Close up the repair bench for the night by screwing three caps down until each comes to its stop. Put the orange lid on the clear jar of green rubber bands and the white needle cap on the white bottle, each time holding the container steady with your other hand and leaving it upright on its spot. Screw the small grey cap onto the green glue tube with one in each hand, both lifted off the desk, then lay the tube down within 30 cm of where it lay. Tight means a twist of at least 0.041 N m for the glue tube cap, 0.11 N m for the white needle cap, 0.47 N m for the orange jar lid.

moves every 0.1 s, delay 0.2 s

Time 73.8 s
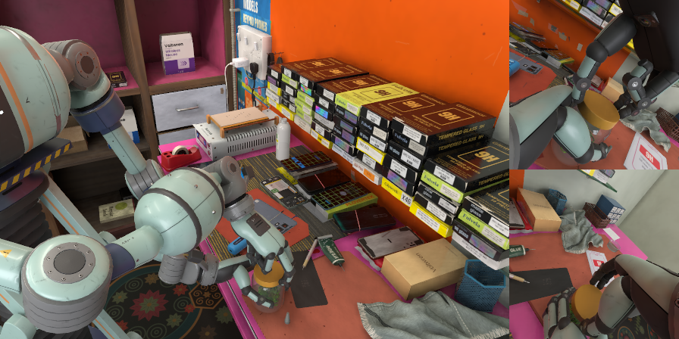C532 R504642382499600500588501452062t512510624i525587626m508587626r490543556e438586321 L509656379574541447441502419044t517481623i520421625m504421625r488415621e422638458

R498499501500448500500t502498501i500500499m499500500r500498506
R497501500500454500500t500498500i500498500m499498500r500499504e496483475
R497502499500458500500i500498500m500497500 L500503502
R498502499500462499500t499497499
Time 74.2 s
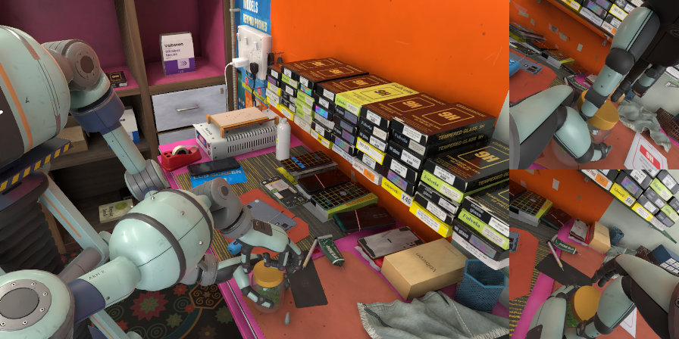C532 R504642382499600500597501525070t516506625i524591625m507592626r490540564e435580306 L509656379574541447441502419044t517481623i520421625m504421625r488415621e422638458

R499502501500466499500t500499500r500500501 L499503501
R500502500500472500500t500501500
R499503500500477500500
R498502500500484500500
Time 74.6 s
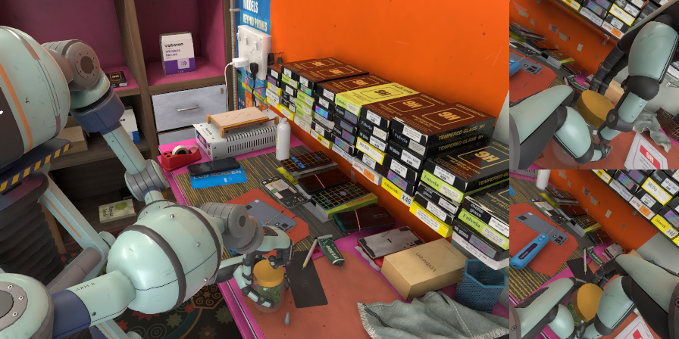C532 R504643382500600499571501570072t515503624i524590626m507590626r490540566e435577304 L509656379574541447441502419044t517481623i520421625m504421625r488415621e422638458

hold
R498499501500498500500
hold
hold
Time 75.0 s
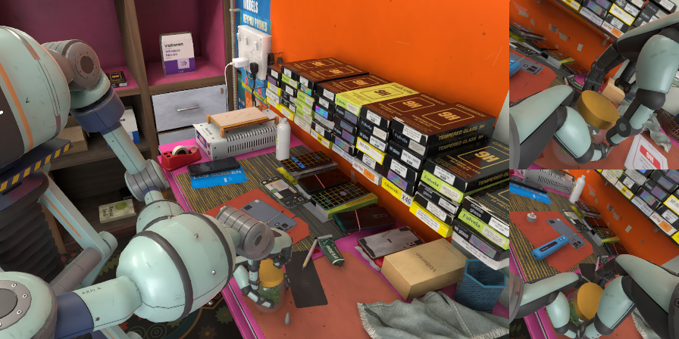C532 R504644382500600500557500582070t515504624i524590626m507590626r490540566e435578304 L509656379574541447441502419044t517481623i520421625m504421625r488415621e422638458

Rt500503500i500497500m500497500 Lt500464489i500512499r500505500
Rt500505500i500496500m500495500
Ri500496500
Rt500504500i500496500m500495500
Rt500504500i500496500m499500500
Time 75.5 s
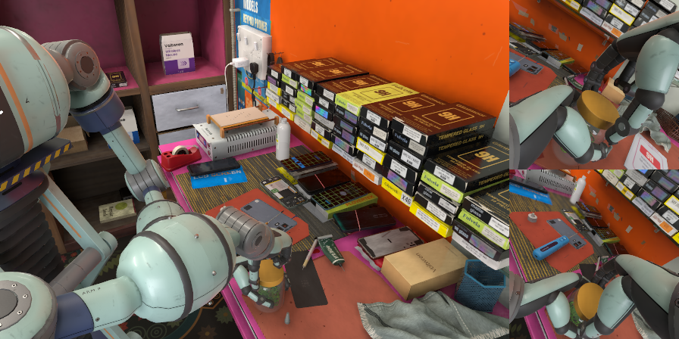C532 R504644382500600500557500582064t515507624i524587626m507587626r490540566e435578304 L509656379574541447441502419044t517481623i520422624m504421625r488415621e422638458

Rt500504500i500495500
Rt500504500i500501500
Rt500506500i499497500m500496499
Rt501521497i499489499m500488498r500501498
Rt502534492i498480498m500481496r500500497
Rt503538489i498479497m500480495
Rt503539489i498477497m500478495r500500497
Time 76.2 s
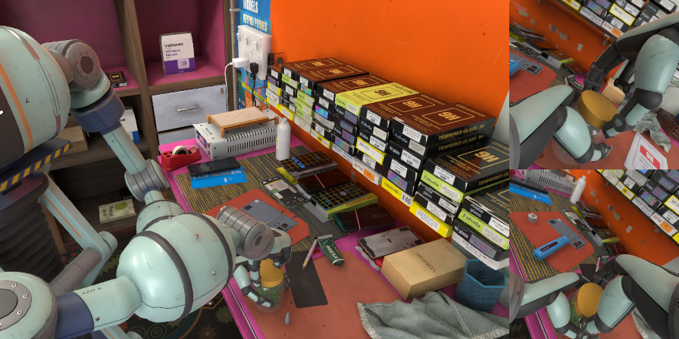C532 R504644382500600500557500582056t515514624i524584625m506585625r490541564e435578304 L509656379574541447441502419044t517481623i520422624m505421625r488415621e422638458

Rr500500497
hold
Rt503539488i498478496r500500497
R498499500500503500500
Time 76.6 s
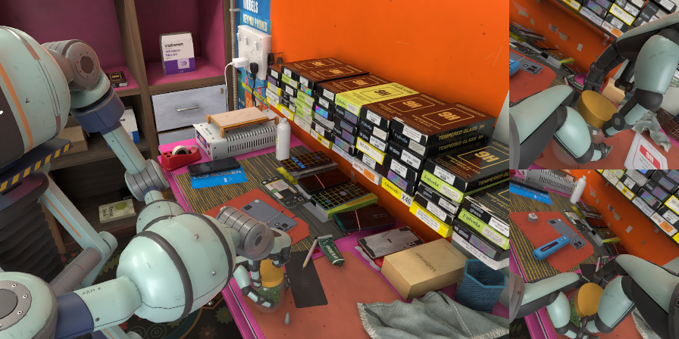C532 R504644382500600500557500582055t515514625i524583626m506584625r490540561e435578304 L509656379574541447441502419044t517481623i520422624m505421625r488415621e422638458

R498499500500507500500
R498499500500511499500r500501498
R498499500500512499500
R499499500500512500500t508540489r500501498
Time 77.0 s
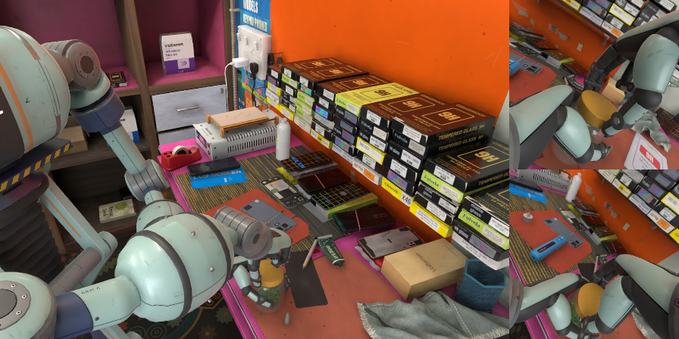C532 R504644382500600500564500577055t512514624i525582625m507585625r490541558e435577304 L509656379574541447441502419044t516481623i521422624m505421625r488415621e422638458

R499499500500511500500e502498504
R499499500500508500500t512540489r500501499 L499502502
R499499500500505500500t514540489
hold
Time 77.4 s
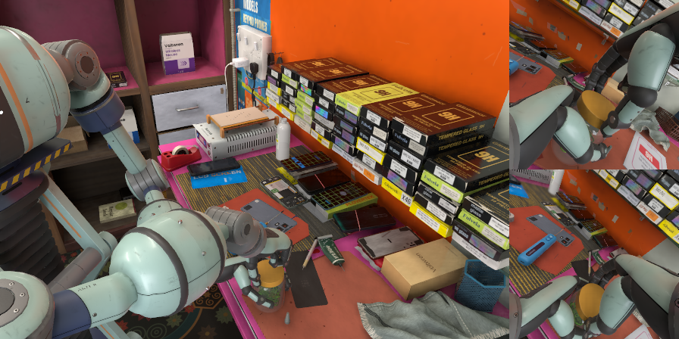C532 R504644382500600500574500568054t509514624i526581625m507585625r490542556e435576303 L510656378573541446440502420044t515480623i521422624m505421625r488415621e422638459

Rt515541488m498477495r500501499 L498503502
hold
R499499500500503500500t516541488i495479497 L498502502
R499499500500506500500
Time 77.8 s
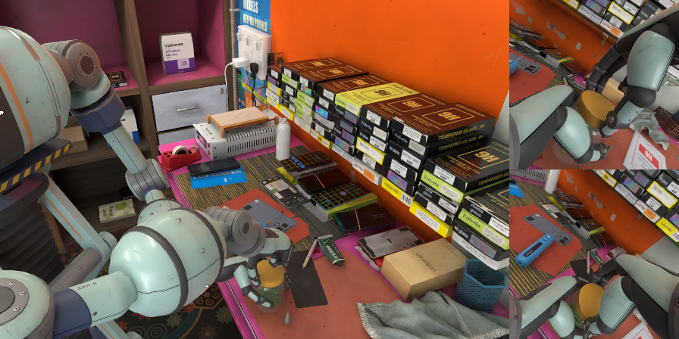C532 R504644382500600501574500567054t510514624i526581625m507585625r490543556e435576303 L510656378573541445440501420044t515480623i521422624m505421625r488414621e422638459

R498499500500508500500
R498499500500508500500t515541487i495479496m498478494
R499499500500506500500
R499499500t516541487
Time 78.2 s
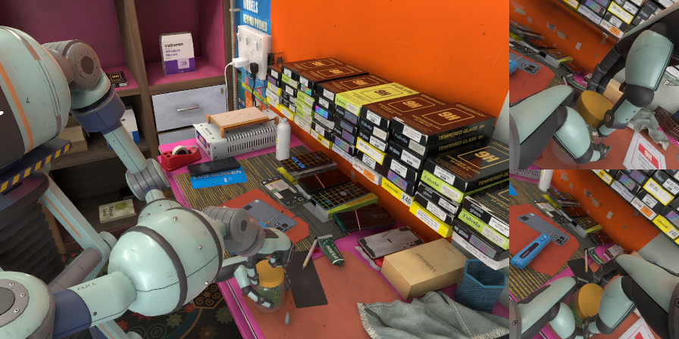C532 R504644382500600501578499562054t512513624i525582625m506584625r490543555e435576303 L509656378573541445439501421044t514480623i521422624m505421625r488414621e422638459

R499499500499503500500
L498503502
hold
Rt509522496i498489499m500489498 Lt503470492i500508500m500511497r499505500
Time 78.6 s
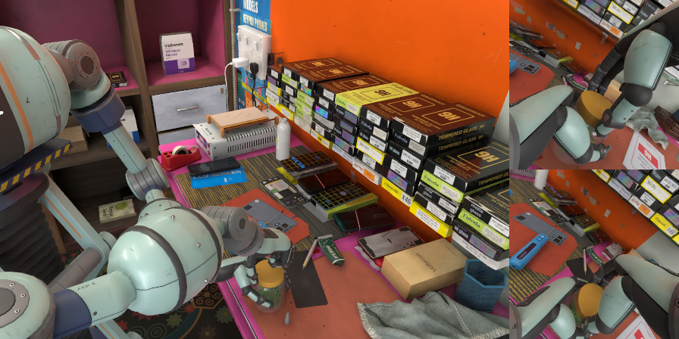C532 R504644382500600500579500561055t513513624i525582625m506584625r490543555e435577304 L510656378573541445439501421044t514480623i521422624m505421625r488414622e422638459

Rt499500500i500499500m500499500 Lt503475495i500505501m500509498r499504500
Rt500499500i500501500m500501500 Lt502478496i500503501m500508498r499503500
Lt501481497i499503501
Rt502500500i499501500m500501500 L499502502t500482497i499503500m500507499r500502500
Rt502500500i499501500m500501500 Lt500483498m500506499
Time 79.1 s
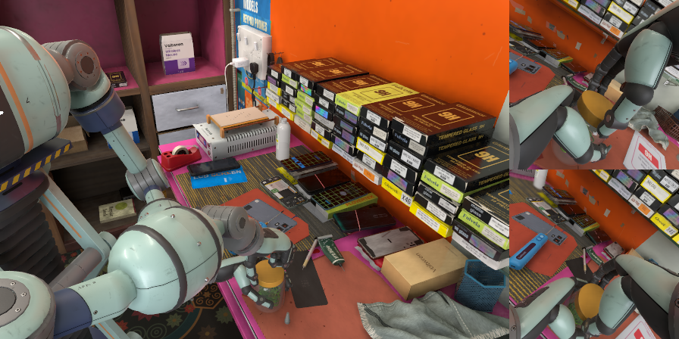C532 R504644382500600500580500560059t511511624i526584625m506586625r490543555e435577304 L509656379573541446440502420047t516482623i521419625m505421625r487414622e422638459

Rt502496500i499504500m500504500r500500501 Li500503500
Rt503491500i499508500m500507500r500498505 Lt499484498r500501500
Rt502491500i499509500m500508500r500499505 Lm500506499
Rt501495500i499504500m500505500r500499505 Lt499485498i500503500
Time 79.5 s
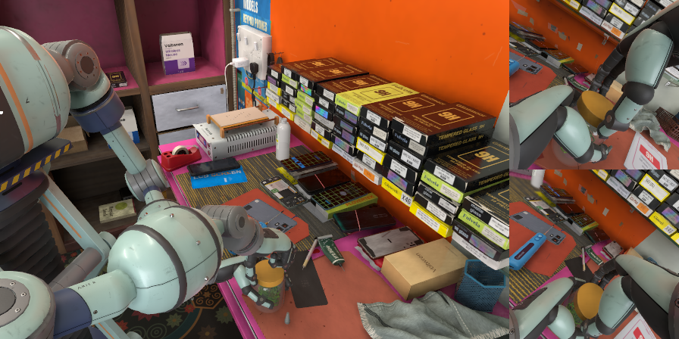C532 R505644382500600500581500559063t513509624i525587625m506588625r490543556e435577304 L509656379574541446441502419048t517482624i521418625m505420625r487414622e422638458

Rt501500500m500501500r500499505 Lm500505499
Ri500497500m500498500r500499505
R498495501i500497500r500499504
R498488501m500497500
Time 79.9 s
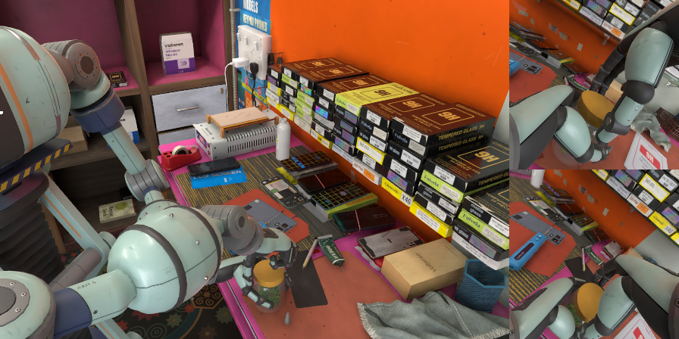C532 R505644382500600500581500559075t515503624i524593625m506594625r490541563e435577304 L509656379574541447441502419048t517482624i521417625m505420626r487414622e422638458

R498478498501500499500
R496468494502500498500
R494464484503501495500e492486478
R491468471506501491500e482493465
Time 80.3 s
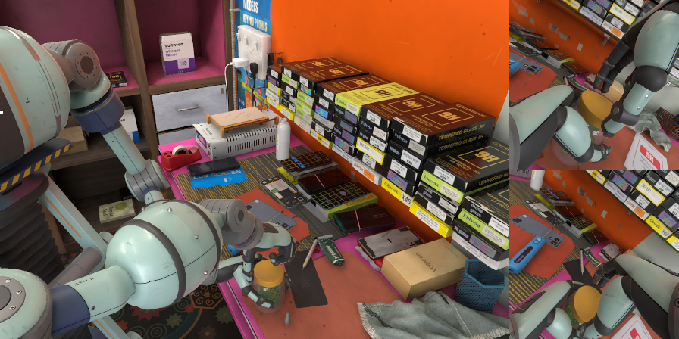C532 R504637381501600501581498559072t515503624i524590625m506591625r490540566e434573300 L509656379574541447441502419048t517482624i521417625m505420626r487414622e422638458

R490475463508501489500e473500457 L502498503t498485498
R489481462509501489500 L507492506
R490485467508502490500 L517483510500501500500
R491487473506501491500 L528475514500503500500
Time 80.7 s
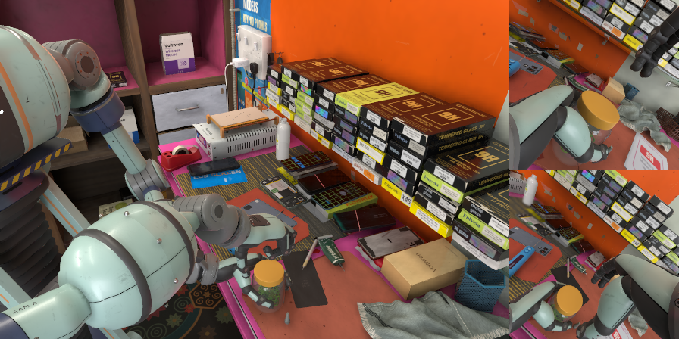C532 R502625369515598510580482557072t515503624i524590625m506591625r490540566e424571283 L510656379574541447441501419048t516482624i521417625m505420626r487413622e423638459

R492490480504501493500 L539476515500507500500e532483512
R494492486503501495500 L547482513499511500500e538478514
R496496492502500497500 L552487511499513500500e540476513
L553490510500514500500e539475509
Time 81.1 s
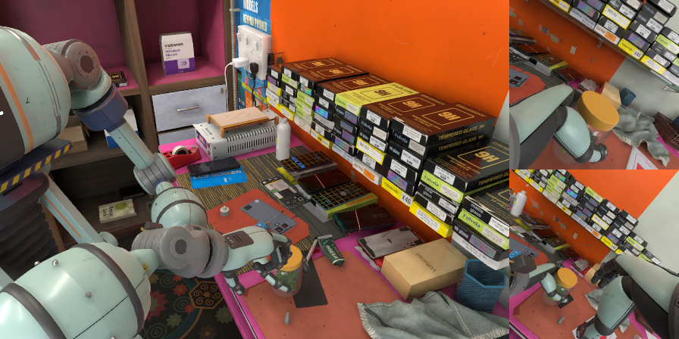C532 R500619358527595517579468553072t515503624i524590625m506591625r490540566e414574273 L523647384570541442435501424048t515482624i521417625m505420626r487413622e433632466

L552492509500513500500e537475504
R498499502 L550496509499512501500t501486498e535476498
L543505509499509501500e529482490
L533515508500506500500e520490482
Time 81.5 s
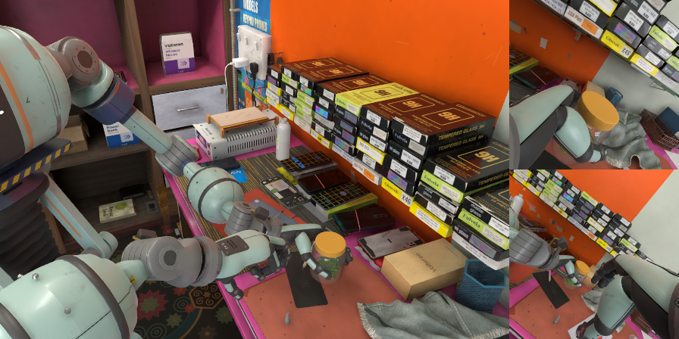C532 R500619356529594519578466553072t515503624i524590625m506591625r490540566e413574272 L545644387558541429422501437048t515482624i521417625m505420626r487413622e446622471

L522522505e513497476
L515524504
L509521503
L503516502
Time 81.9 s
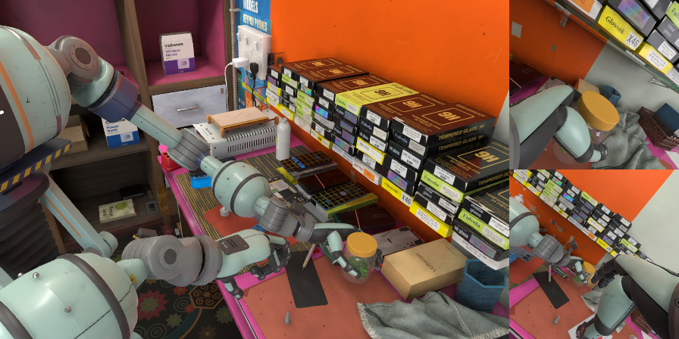C532 R500619356529594519578466553072t515503624i524590625m506591625r490540566e413574272 L559651390552541425417500444048t515482624i521417625m505420626r487413622e451620466

L499510501
L498504501t502486498
hold
hold
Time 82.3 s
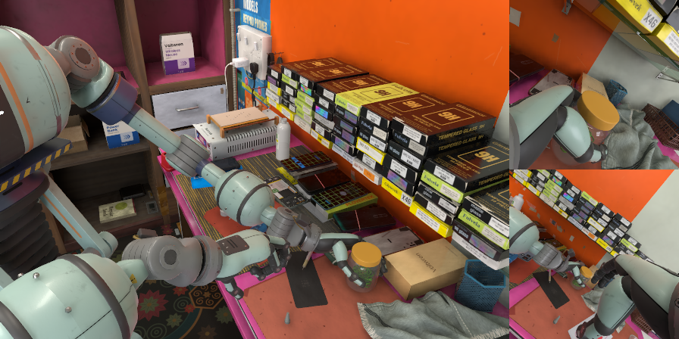C532 R500619357529594519578466553072t515503624i524590625m506591625r490540566e413574272 L561656390552541425417500443048t516482624i521417625m505420626r487413622e450622463

hold
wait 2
R499501502
hold
hold
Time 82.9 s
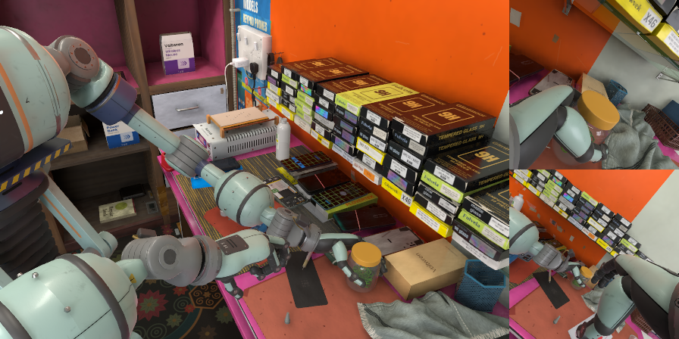C532 R500619357529594519578466553072t515503624i524590625m506591625r490540566e413574272 L561656390552541425418501443048t517482624i521417625m505420626r487413622e450622463

hold
L498499501500500500500t499486498
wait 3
L498498501
hold
hold
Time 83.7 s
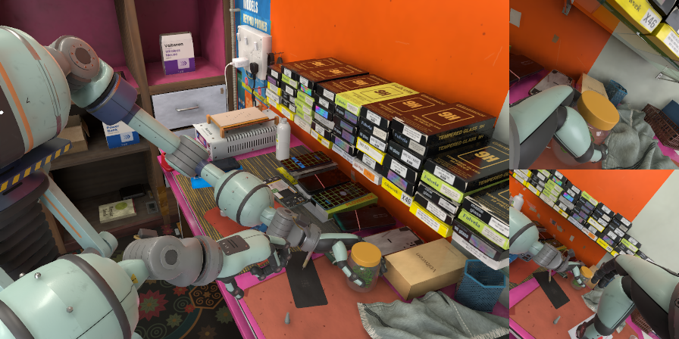C532 R500619357529594519578466553072t515503624i524590625m506591625r490540566e413575273 L561656390552541425418501443048t516482624i521417625m505420626r487413622e450622463

hold
Lt500490499i500502500m500504499r500501500
Lt500497500i500501500m500501500
Lt500501500i500499500m500499500r500499500
hold
Li500499500m500499500r500499500
Lt500499500i500499500m500499500r500498500
Lt500502500i500497500m500496500r500496500
Lt500509500i500493500m500493499r500493500
Lt500515500i500489500m500491500r500491500
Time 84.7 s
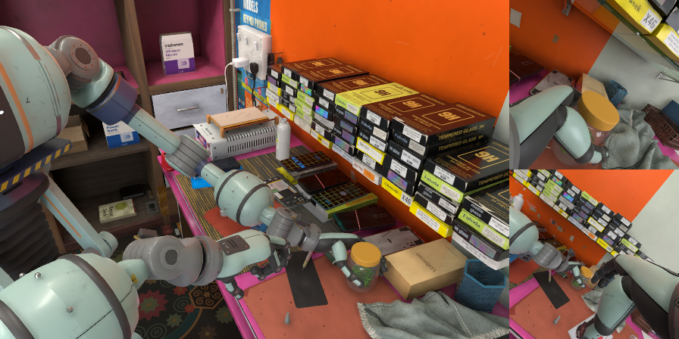C532 R500619357529594519578466553072t515503624i524590625m506591625r490540566e413575273 L561656390552541425418501443054t516485624i521414625m505418626r487411622e450622463

Lt500515500i500488500m499492500r500492500
Lt499508500i500495500r500496500
Lt499502500i500501500r500499500
Lr500502500
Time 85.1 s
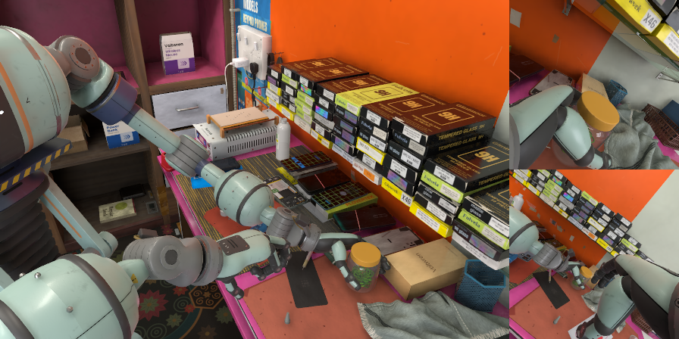C532 R500619357529594519578466553072t515503624i524590625m506591625r490540566e413575273 L561656390552541425418501443080t516500624i521401625m504408626r487401622e450622463

Li500502500r500503500
Li500502500
Li500502500r500503500
Li500502500
hold
L498497501
L497491503
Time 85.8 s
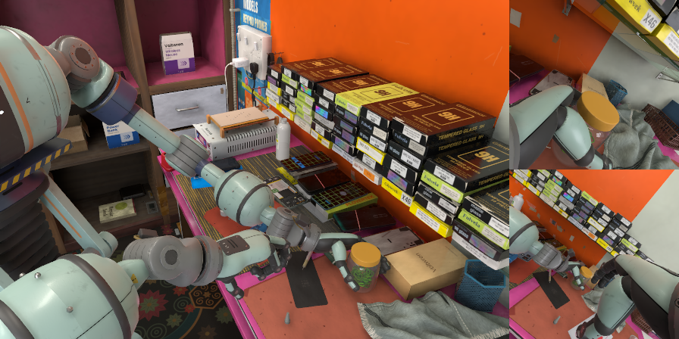C532 R500619357529594519578466553072t515503624i524590625m506591625r490540566e413575273 L561656390552541425418501443078t515500624i521406625m504407626r487405622e450622463

L495483506
L493474510500500501500
L488468515501501501500
L481467523503504502500e507476536
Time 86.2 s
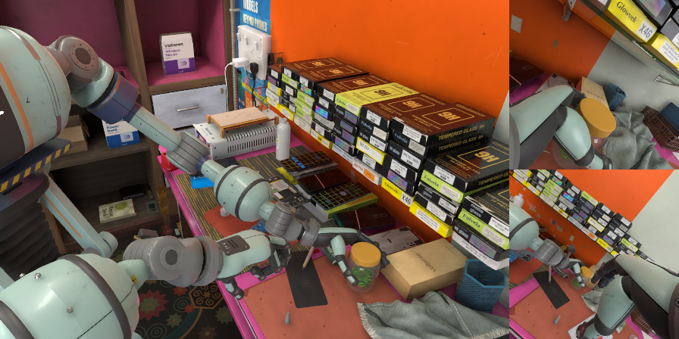C532 R500619357529594519578466553072t515503624i524590625m506591625r490540566e413575273 L559650392552541425418500443078t515500624i521407625m504407626r487406622e450620469

L473471530505507503500e505469546
L467474535507509504500e501463550
L462480535508510504500e497460548
L460486534510512504500e495458543
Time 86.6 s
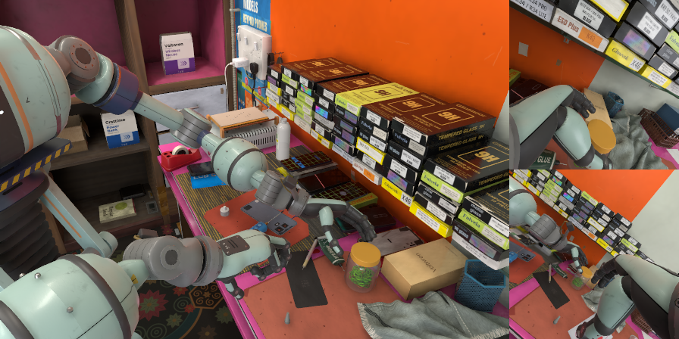C532 R500619357529594519578466553072t515503624i524590625m506591625r490540566e413575273 L549638404544548424413501450078t515500624i521407625m504407626r487406622e449608490

L459492532512513503500
L459496531514514503500
L459499530514514503500
L459499529513514502500
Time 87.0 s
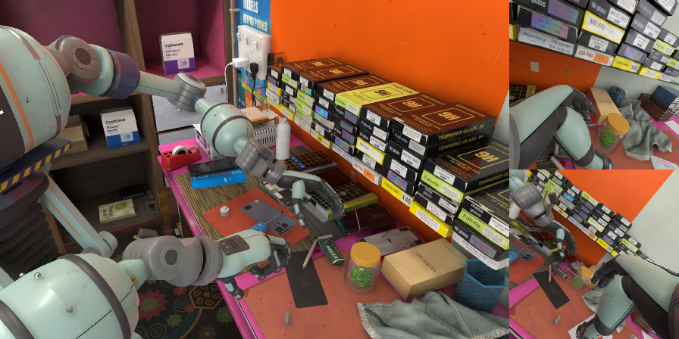C532 R500619357529594519578466553072t515503624i524590625m506591625r490540566e413575273 L532635417528563427406504467078t515500624i521407625m504407626r487406622e444589509

L459499528513514502500
L459499528514514502500
L459500528514514502500
L459500528513514502500
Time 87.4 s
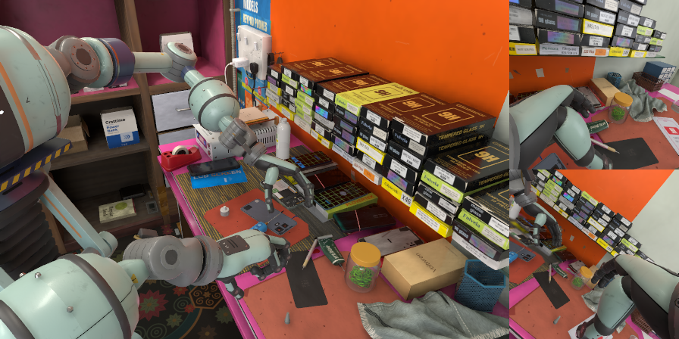C532 R500619357529594519578466553072t515503624i524590625m506591625r490540566e413575273 L515635428512577437401505487078t515500624i521407625m504407626r487406622e436571520

L458500528513514503500
L457500528514513502500
L457501528514513502500
L458504528513512501500
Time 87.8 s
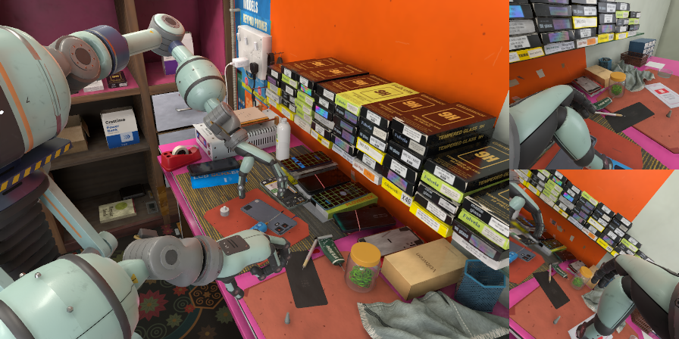C532 R500619357529594519578466553072t515503624i524590625m506591625r490540566e413575273 L497635440499588453400503508078t515500624i521407625m504407626r487406622e428554525

L460507526512510500500e488482503
L465509523510507499500e490492502
L472510519507505499500e495496501
L479508515505504499500
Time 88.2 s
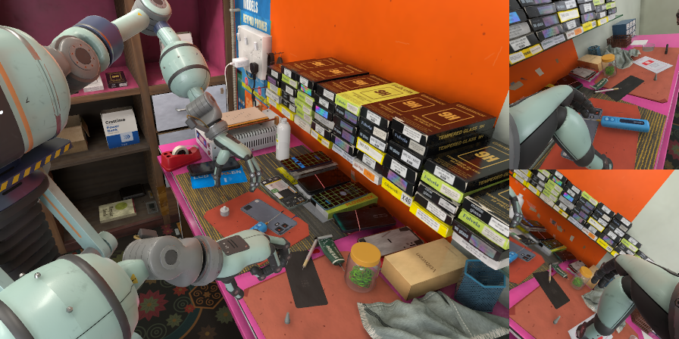C532 R500619357529594519578466553072t515503624i524590625m506591625r490540566e413575273 L482638451493595469402500522078t515500624i521407625m504407626r487406622e420543527

L485506510504503500500
R498499501 L491503505502501500500
hold
hold
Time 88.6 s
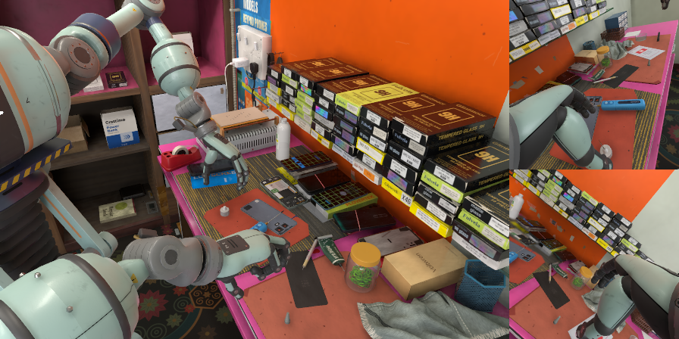C532 R500619357529594519578466553072t515503624i524590625m506591625r490540566e413575273 L476640455492596475403499526078t515500624i521407625m504407626r487406622e417540527

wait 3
L498502502
hold
L497501502
hold
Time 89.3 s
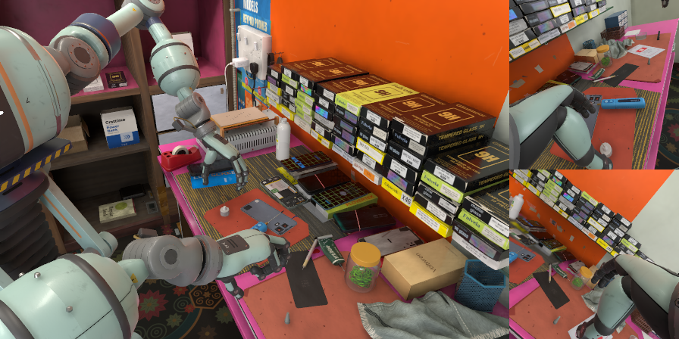C532 R500619357529594519578466553072t515503624i524590625m506591625r490540566e413575273 L476641456492596475403499526078t515500624i521407625m504407626r487406622e417540527

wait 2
Lt500501501i500498501m500499500r500503500
Lt500505500i501494500m501495500r500522496
Lt500509500i502491500m502491500r501542481
Lt500510499i503491499m502489500r502548457
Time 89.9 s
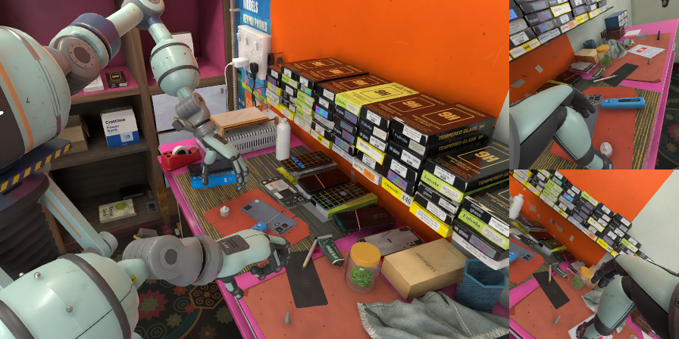C532 R500619357529594519578466553072t515503624i524590625m506591625r490540566e413575273 L476641456492596475403499526082t515502625i521404626m504405626r487412621e417540527

Lt500507499i502494499m502491500r503532454
Lr502513465
Lr501502484
Lr500500493
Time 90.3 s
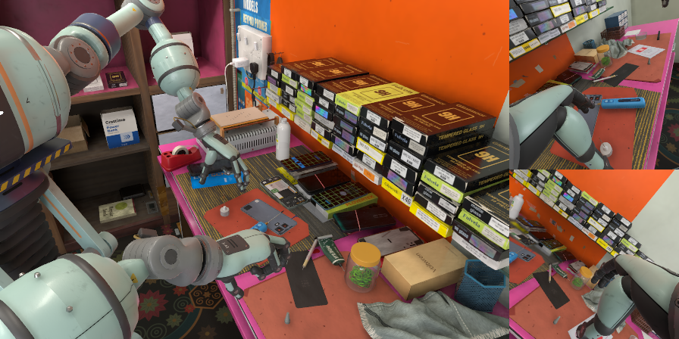C532 R500619357529594519578466553072t515503624i524590625m506591625r490540566e413575273 L476641456492596475403499526096t515512623i524395625m506394626r490460573e417540527

L498501501t500499501i500502501m500502500
L498506500501500499500t500495501i500505501m500506500
L498510500t500492501i500509501m500509500
L498514500500500499500t500489501i500510500m500511500
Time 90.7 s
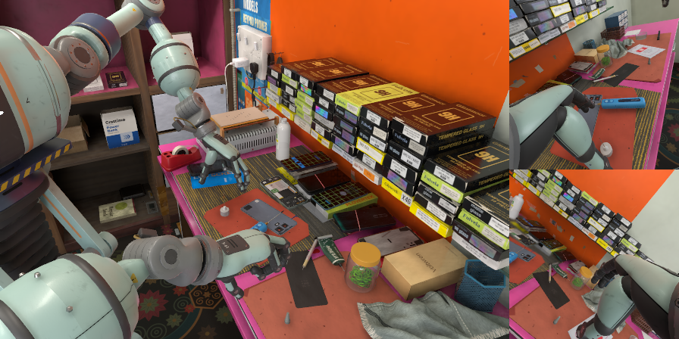C532 R500619357529594519578466553072t515503624i524590625m506591625r490540566e413575273 L476641456493597475403499526096t515511623i524397625m506396626r490460566e417541527

L498515501t501489501i500510500m500511500
L497516501i500510500m500511500
L497516501i500511500m500511500
L497516501t500498498i500511500m500511500
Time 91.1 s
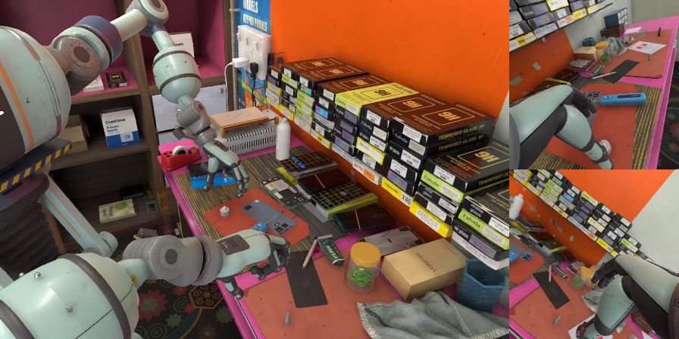C532 R500619357529594519578466553072t515503624i524590625m506591625r490540566e413575273 L476647456493597475403500526072t515497626i524410626m506409626r490460566e419546527

L497516501t499495499i500511500m500511500
L498516502t499492500i500505500m500505500
L498516502t500490500i500505500m500506500
L498515502t500489500
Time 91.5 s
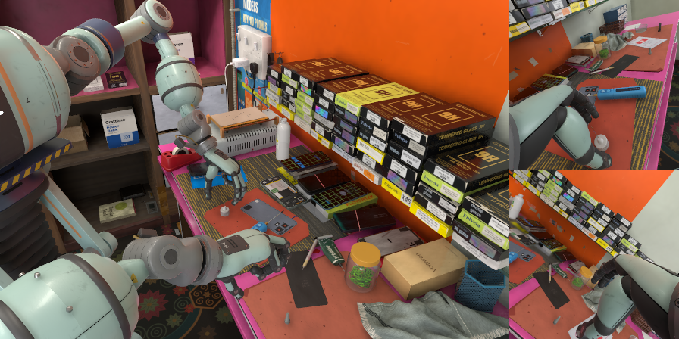C532 R500619357529594519578466553072t515503624i524590625m506591625r490540566e413575273 L476654455493597475403500526055t515492625i524423626m506422626r490460566e422551527

L497514501t500499500
L497512501t500493499i500506499m500506498r500500498
L497510501t500499500i500501500m500501500r501500500
L497508502m500501500r500500501
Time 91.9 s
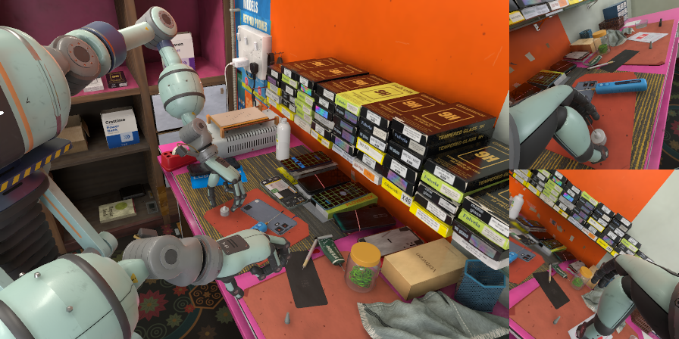C532 R500619357529594519578466553072t515503624i524590625m506591625r490540566e413575273 L476659455493597475403500526043t515485625i524426626m506426625r490460566e425555526

L497506502t500499500m500497501r500500501
hold
L498501501t500498500i500499500m500499500
hold
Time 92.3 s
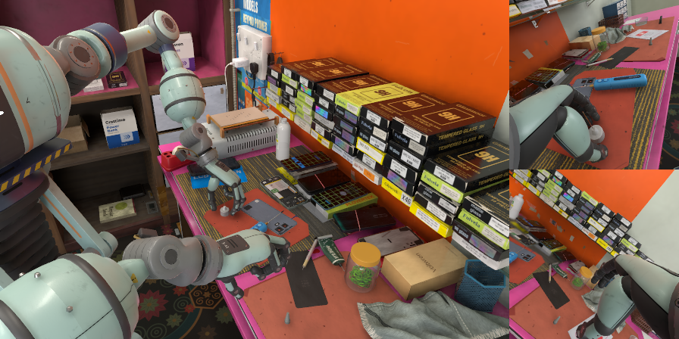C532 R500619357529594519578466553072t515503624i524590625m506591625r490540566e413575273 L476662456493597475403500526040t515481624i524426626m506426626r490460566e425557526

hold
Lt500498500i500503500m500503500
Lt500495500i500506500m500505500
Lt500495500m500505500
Lt500495500i500506500m500505500
Lt500495500i500506500m500505500
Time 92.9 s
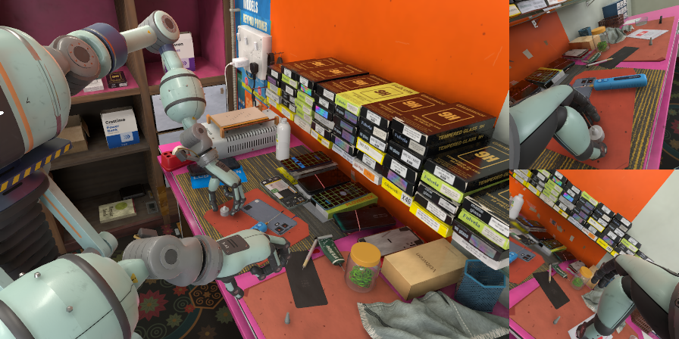C532 R500619357529594519578466553072t515503624i524590625m506591625r490540566e413575273 L476662455493597475403500526032t515477625i524431626m506430625r490460566e425557526

Lt500495500i500506500m500505500
Lt500495500i500506500m500505500
Lt500495500i500506500m500505500
Lt499500500i500506500m500501500
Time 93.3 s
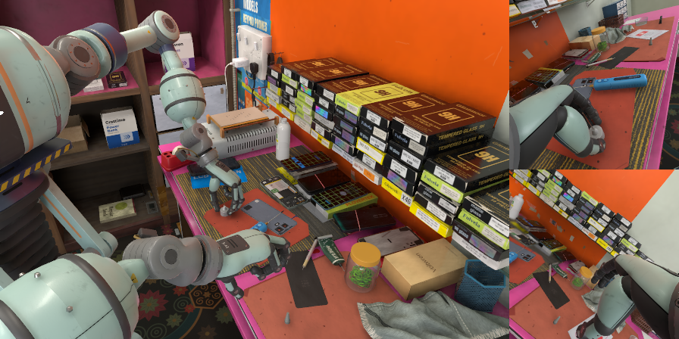C532 R500619357529594519578466553072t515503624i524590625m506591625r490540566e413575273 L476662455493597475403500526021t515472625i524437626m506435626r490460566e425557526

Lt500495499i500503499m500503499
Lt501487496i499504497m500505497r500500497
Lt502482495i499505497m500507497
Lt501486496i499504498m500506497r500500497
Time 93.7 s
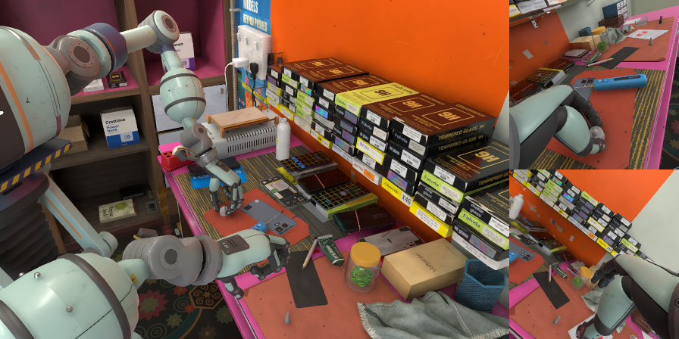C532 R500619357529594519578466553072t515503624i524590625m506591625r490540566e413575273 L476662455493597475403500526019t515472625i524440625m506437626r490460566e425557526

Li499506499m499507498r500500497
Lt501487496m499508497r500500497
Lr500500497
Lt501486496i498507498r500500497
